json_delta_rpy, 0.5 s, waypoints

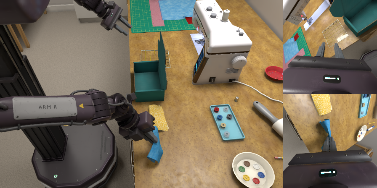R 462 -340 826, 55 -6 -83, 83 -8 56, 2. L 394 211 936, 71 -1 -71, -51 -71 -50, 30. Base. Camera 412 -746 1484, 3 69 -72, 100 -7 -3

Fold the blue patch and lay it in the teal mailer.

{"right": {"position": {"x": 6.7, "y": 84.7, "z": 72.5}, "rotation": {"roll": 0.9, "pitch": 7.8, "yaw": 4.3}, "grip": 0.00}, "left": {"position": {"x": 0.2, "y": 0.2, "z": -0.2}}, "base": {"forward": -0.2, "left": 0.6, "turn_left": 0.0}}
